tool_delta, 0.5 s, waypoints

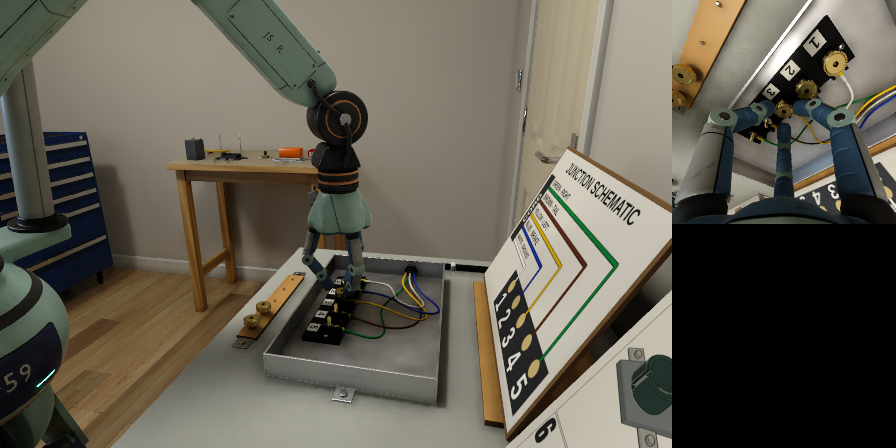R 2 295 608, 1 100 0, 100 -1 -5, 25, tips 0 -21 147, 18 10 147, -17 10 147. Base. Camera 343, -1 31 95, 100 3 0

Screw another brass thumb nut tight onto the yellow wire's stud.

R499500510500500502479t500505500i495497500m505497500
